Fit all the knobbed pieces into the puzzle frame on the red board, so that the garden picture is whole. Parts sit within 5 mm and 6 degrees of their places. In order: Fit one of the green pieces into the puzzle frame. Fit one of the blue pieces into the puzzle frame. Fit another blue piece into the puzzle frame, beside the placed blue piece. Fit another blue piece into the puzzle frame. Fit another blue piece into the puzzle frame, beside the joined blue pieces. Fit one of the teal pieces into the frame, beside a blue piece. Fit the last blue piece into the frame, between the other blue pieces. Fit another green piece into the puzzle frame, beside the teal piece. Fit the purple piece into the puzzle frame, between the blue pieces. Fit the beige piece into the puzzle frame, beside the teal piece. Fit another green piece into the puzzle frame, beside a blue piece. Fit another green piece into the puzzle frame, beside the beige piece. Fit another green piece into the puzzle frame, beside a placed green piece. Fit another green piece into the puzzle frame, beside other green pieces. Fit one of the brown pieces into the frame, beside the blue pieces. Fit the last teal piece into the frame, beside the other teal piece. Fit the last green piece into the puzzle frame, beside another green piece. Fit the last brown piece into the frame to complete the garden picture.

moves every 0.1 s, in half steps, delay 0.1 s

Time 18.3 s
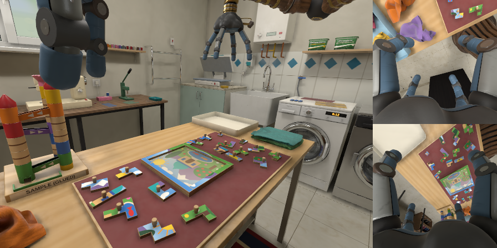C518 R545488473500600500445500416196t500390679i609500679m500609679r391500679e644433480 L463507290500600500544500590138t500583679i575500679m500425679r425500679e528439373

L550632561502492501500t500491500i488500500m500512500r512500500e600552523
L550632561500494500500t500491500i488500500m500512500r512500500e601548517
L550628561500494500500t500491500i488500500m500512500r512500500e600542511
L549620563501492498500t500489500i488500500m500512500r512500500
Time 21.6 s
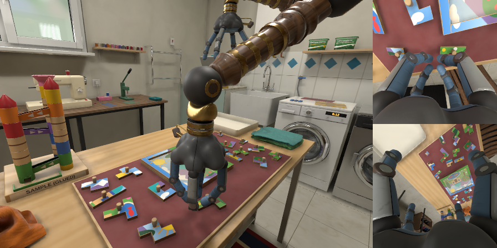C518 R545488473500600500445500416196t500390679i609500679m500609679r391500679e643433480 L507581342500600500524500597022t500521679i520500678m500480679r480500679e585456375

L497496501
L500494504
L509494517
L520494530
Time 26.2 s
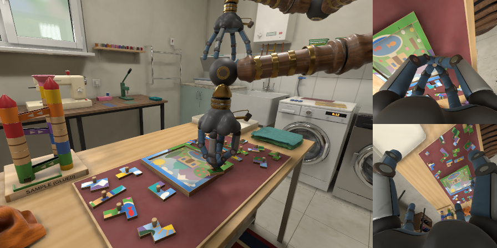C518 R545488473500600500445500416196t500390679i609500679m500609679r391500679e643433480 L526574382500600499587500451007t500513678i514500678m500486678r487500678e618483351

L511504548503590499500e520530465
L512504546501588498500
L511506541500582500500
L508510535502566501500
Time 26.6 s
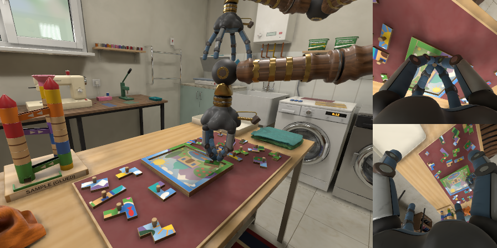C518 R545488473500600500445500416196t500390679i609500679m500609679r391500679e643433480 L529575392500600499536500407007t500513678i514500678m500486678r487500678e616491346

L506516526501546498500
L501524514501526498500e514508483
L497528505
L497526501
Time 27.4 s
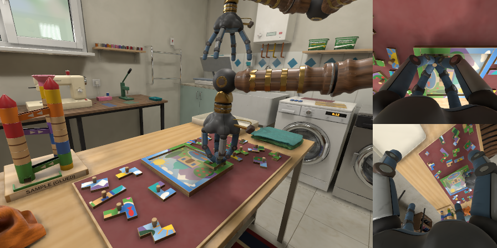C518 R545488473500600500445500416196t500390679i609500679m500609679r391500679e643433480 L531582398500600500499500400007t500513678i514500678m500486678r487500678e613497343

L497504501500502500500
hold
hold
hold
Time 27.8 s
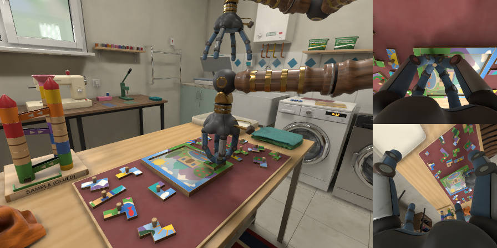C518 R545488473500600500445500416196t500390679i609500679m500609679r391500679e643433480 L531582398500600500498500400007t500513678i514500678m500486678r487500678e613498343

hold
L498504499501498498500
hold
L498504499500498500500
L498506499
L497508501
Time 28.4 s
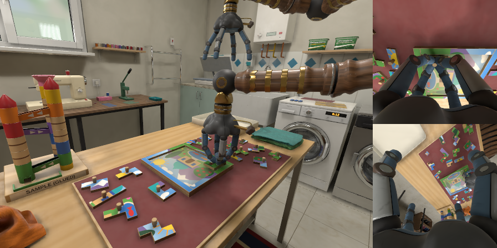C518 R545488473500600500445500416196t500390679i609500679m500609679r391500679e643433480 L531582398500600500499500400007t500513678i514500678m500486678r487500678e613498343

L497510501
L497512501
L500512500
L500512500
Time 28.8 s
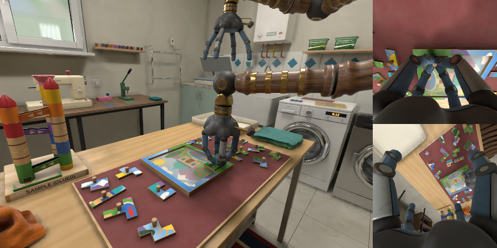C518 R545488473500600500445500416196t500390679i609500679m500609679r391500679e643433480 L531584398500600500499500400007t500513678i514500678m500486678r487500678e613498342

L497510501
L497508501
hold
hold
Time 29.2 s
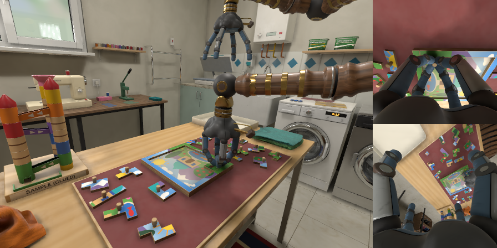C518 R545488473500600500445500416196t500390679i609500679m500609679r391500679e643433480 L531585398500600500499500400007t500513678i513500678m500486678r487500678e613499342

L497504501t500495497i493500496m500507496r507500496
L497502501t500501500i499500500m500501500r501500500
Li501500500m500499500r499500500
Lt500501500i502500500m500499500r498500500
Lt500502499i502500499m500498499r498500499
L497502501t500503499i503500499m500497499r497500499
L497496501t500505500i505500500m500495500r495500500
L497488501
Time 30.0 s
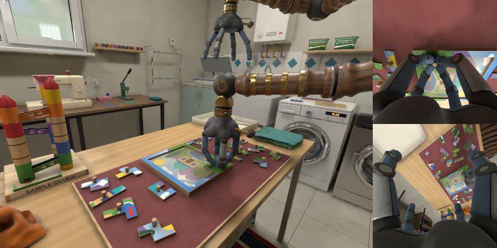C518 R545488473500600500445500416196t500390679i609500679m500609679r391500679e643433480 L531585398500600500499500400013t500516678i516500678m500483678r484500678e613499342

L501480503t500503501
L506474510500502500500
L521476531500504500500e536476498
L542484555500508500500e538472499
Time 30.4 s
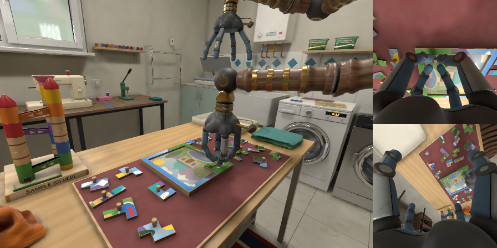C518 R545488473500600500445500416196t500390679i609500679m500609679r391500679e643433480 L533579399500600500498500400022t500520679i521500679m500479679r479500679e615496343

L564492577500512500500e536474498
L573502589500514500500e531478499
L566512582500512500500e523482500
L552520562501510498500e518490497
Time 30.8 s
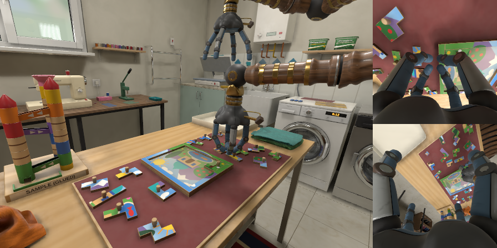C518 R545488473500600500445500416196t500390679i609500679m500609679r391500679e643433480 L547578417499600500489500401022t500520679i521500679m500479679r479500679e616491346

L529530538501506498500e515500490
L510536515e513506485
L500534504e514508483
L497530501
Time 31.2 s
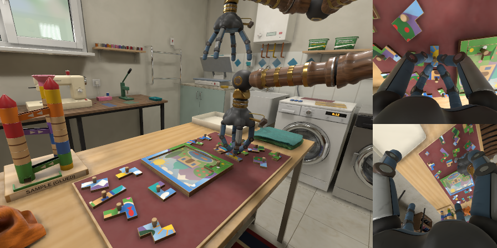C518 R545488473500600500445500416196t500390679i609500679m500609679r391500679e643433480 L553583423500600499486499401022t500521679i521500679m500479679r479500679e615491347

L497520498
L497512501
L497506501
hold
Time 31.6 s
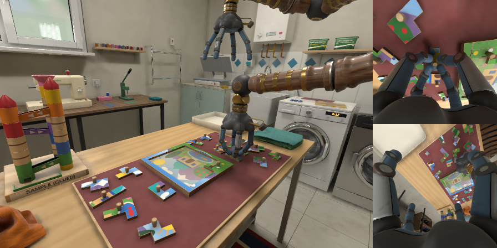C518 R545488473500600500445500416196t500390679i609500679m500609679r391500679e643433480 L554587424500600500486500401022t500521679i521500679m500479679r479500679e613493347

hold
hold
L497504501t500495500i496500500m500505500r504500500
L495504501
Lt500495500i495500500m500505500r505500500
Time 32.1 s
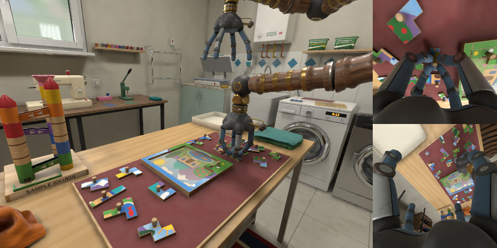C518 R545488473500600500445500416196t500390679i609500679m500609679r391500679e643433480 L553587423500600500486500401020t500520679i520500679m500480679r480500679e613493347

L497504501t500495500i495500500m500505500r505500500
Lt500495500i495500500m500505500r505500500
Lt500499500i495500500m500503500r505500500
L497500501t500497498i497500498m500504497r503500498
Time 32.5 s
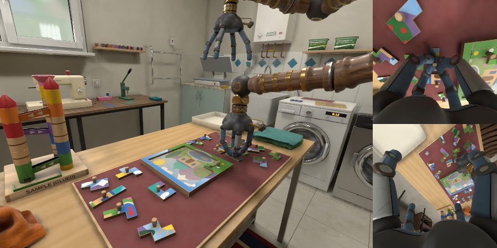C518 R545488473500600500445500416196t500390679i609500679m500609679r391500679e643433480 L553587423500600500486500401010t500514680i515500679m500485680r485500679e613493347

L497494501t500493496i492500495m500510494r508500495
L497480501t500489494i486500491m500515491r513500491
L497466501t500489494i485500491m500516491r515500491
L492456498500494500500
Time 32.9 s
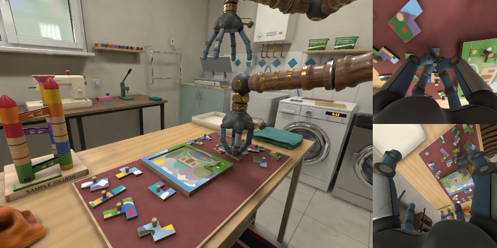C518 R545488473500600500445500416196t500390679i609500679m500609679r391500679e643433480 L553584423500600500486500401007t500513679i514500679m500486679r487500678e615491347

L483456497500484500500r514500492e535472499
L466468494500464500500
L446484490500442500500
L431496483498426499500
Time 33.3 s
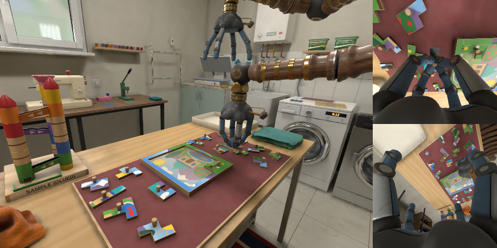C518 R545488473500600500445500416196t500390679i609500679m500609679r391500679e643433480 L548575422500600501507501400007t500513679i514500679m500486679r487500678e615487350

L424500484498416499500e494472522
L420504482500410500500e490468525
L420502482500410500500e489470524
L421502480500410500500e485474521
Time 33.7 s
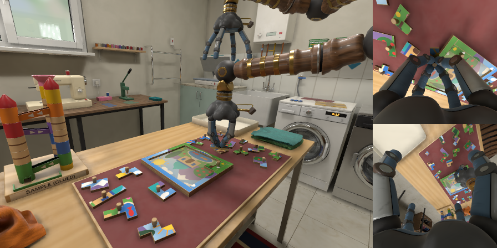C518 R545488473500600500445500416196t500390679i609500679m500609679r391500679e643433480 L534574419500600500559500419007t500513679i514500679m500486679r487500678e609482356

L420502482500410500500e483474522
L420504482499412502500e478474522
L422504483499412502500e476474521
L420504482500410500500e475474520
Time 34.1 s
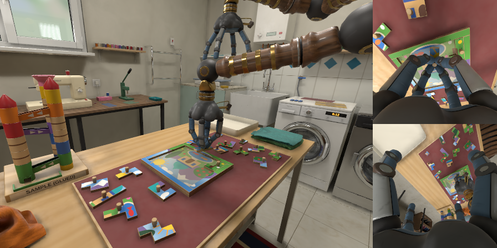C518 R545488473500600500445500416196t500390679i609500679m500609679r391500679e643433480 L514574414500600500599500484007t500513679i514500679m500486679r487500678e595476365

L419502483500410500500e470476520
L420502482500410500500e471476518
L420502482500410500500e469474517
L420502482501410503500e468476516
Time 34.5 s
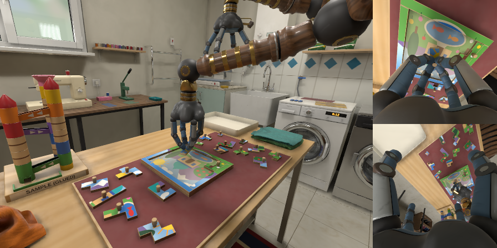C518 R545488473500600500445500416196t500390679i609500679m500609679r391500679e643433480 L497574410501600500586500551007t500513679i514500679m500486679r487500678e581472370

L420504482499412502500e468478511
L424504484500414500500e463480511
L426506485502416501500e466480510
L438510487502432501500e478486506
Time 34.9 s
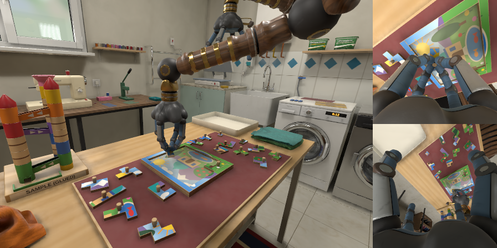C518 R545488473500600500445500416196t500390679i609500679m500609679r391500679e644433480 L483574406500600500542500591007t500513679i514500679m500486679r487500678e569469372

L455516490500452500500e490492501
L473524494499472502500e506498501
L488528497499488502500
L495526501
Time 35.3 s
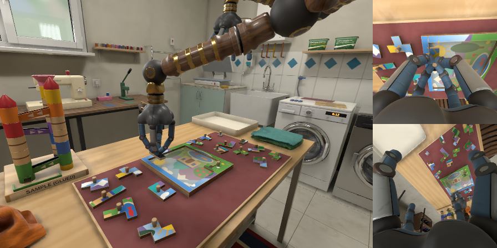C518 R545488473500600500445500416196t500390679i609500679m500609679r391500679e644433480 L473577403500600500504500600007t500513679i514500679m500486679r487500678e559469372

L496522502
L496518502502500501500
hold
L497506501
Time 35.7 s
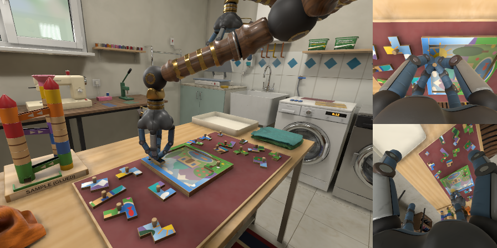C518 R545488473500600500445500416196t500390679i609500679m500609679r391500679e644433480 L472581404499600500502500600007t500513679i514500679m500486679r487500678e558472371

hold
hold
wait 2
L495504501
L495506501501498498500
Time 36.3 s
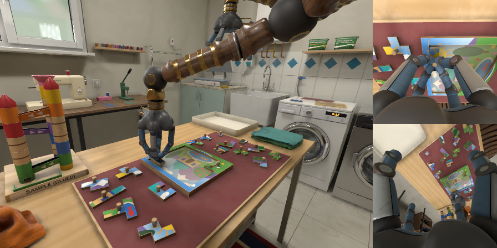C518 R545488473500600500445500416196t500390679i609500679m500609679r391500679e644433480 L472582403499600500502500600007t500513679i514500679m500486679r487500678e558472371

L495510501
L496512502
L496514502
L495514501
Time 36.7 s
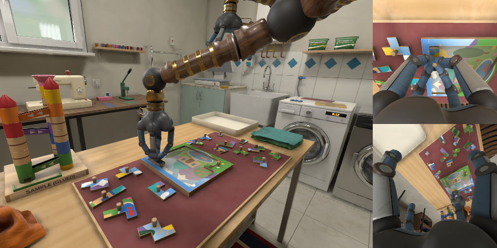C518 R545488473500600500445500416196t500390679i609500679m500609679r391500679e644433480 L472583404500600500501500600007t500513679i514500679m500486679r487500678e557472371

L493514500
L493512500
L495510501
L496508502
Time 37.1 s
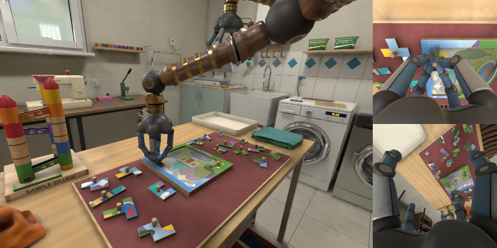C518 R545488473500600500445500416196t500390679i609500679m500609679r391500679e644433480 L472585403500600500501500600007t500513679i514500679m500486679r487500678e556474370

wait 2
Lt500493496i490500495m500510494r509500495
L496504502t500498499i498500499m500503499r502500499
Lt500501500i501500500m500499500r499500500
Lt500502500i501500500m500499500r499500500
Lt500502500i502500500m500498500r498500500
L497504501t500502500i502500500m500498500r498500500
L497496501t500506500i506500500m500495500r494500500
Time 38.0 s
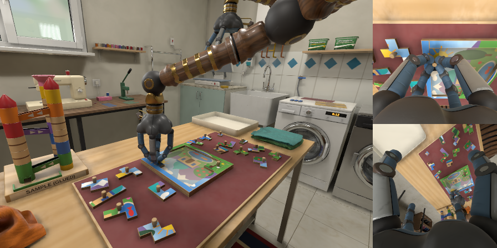C518 R545488473500600500445500416196t500390679i609500679m500609679r391500679e644433480 L472585404500600500501500600012t500515679i516500679m500483680r485500679e556474370

L496488502i505500500r495500500
L493478500500502500500i503500500m500497499
L487474495498506499500
L471478483498516499500
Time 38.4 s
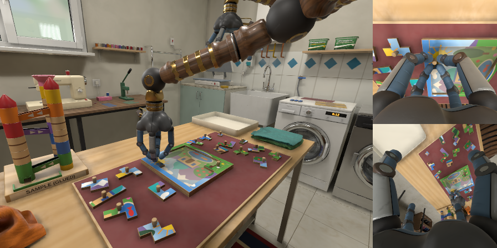C518 R545488473500600500445500416196t500390679i609500679m500609679r391500679e644433480 L471581403500600501503499600022t500521679i521500679m500479679r480500679e557471371

L449484468500528500500e499484506
L425494454500540500500e479492500
L413504447500548500500e465504493
L421516452500544500500e468510491
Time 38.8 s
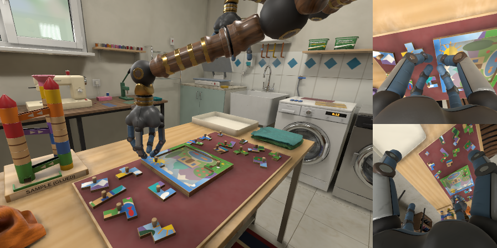C518 R545488473500600500445500416196t500390679i609500679m500609679r391500679e644433480 L462577397500600500523500597022t500521679i521500679m500479678r479500679e551471370

L439522465500534500500e479510492
L464530479500520500500
L483536493500508500500
L494534499
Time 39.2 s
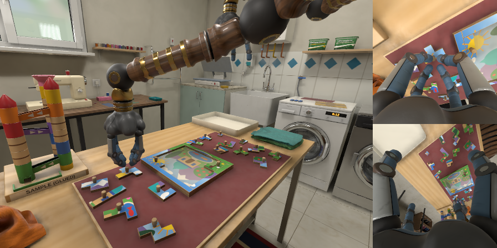C518 R545488473500600500445500416196t500390679i609500679m500609679r391500679e644433480 L448582388500600500548500588022t500521679i521500679m500479678r479500679e538476365

L496530500502500501500
L495522501
L495514501500500500500
hold
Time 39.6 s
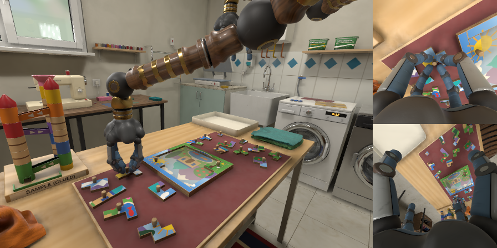C518 R545488473500600500445500416196t500390679i609500679m500609679r391500679e644433480 L448587388500600500548500588022t500521679i521500679m500479678r479500679e537478364

hold
hold
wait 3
L495506501
hold
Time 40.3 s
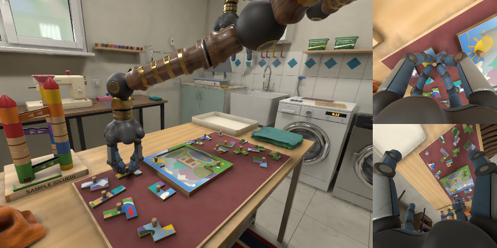C518 R545488473500600500445500416196t500390679i609500679m500609679r391500679e644433480 L448587388500600500548500588022t500521679i521500679m500479678r479500679e537478364

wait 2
L496506502t500495500i495500500m500504500r505500500
L495508501
Lt500494500i495500500m500504500r505500500
Lt500495500i494500500m500505500r505500500
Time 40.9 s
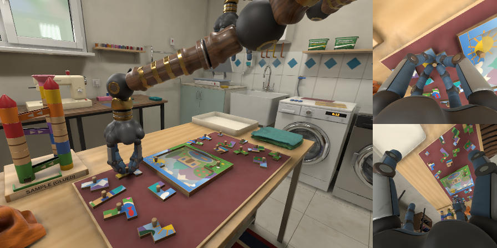C518 R545488473500600500445500416196t500390679i609500679m500609679r391500679e644433480 L448587388500600500548500588016t500517679i518500679m500481679r482500679e537479364

Lt500495500i494500500r505500500
Li494500500m500505500r503500500
L497502501t500496497i494500496m500505497r506500496
L497496501t500493495i489500492m500511493r512500492
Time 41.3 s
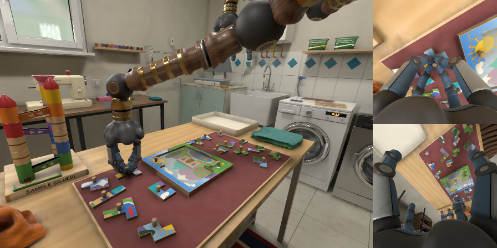C518 R545488473500600500445500416196t500390679i609500679m500609679r391500679e644433480 L448587388500600500548500588010t500513680i514500681m500484680r485500680e537478364

L496480502t500489493i484500489m500515490r516500490
L496466502500502500500t500490494i485500490
L502458504500508500500i485500491e547466527
L508458507500516500500m500513492
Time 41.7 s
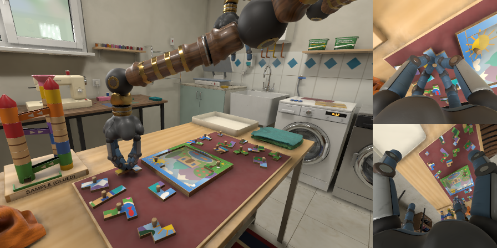C518 R545488473500600500445500416196t500390679i609500679m500609679r391500679e644433480 L448582388500600500549500587007t500512679i513500679m500485678r486500679e539476365

L524470514498538499500
L541486521498560499500
L553496528500578500500e584502514
L559502530500590500500e589506510
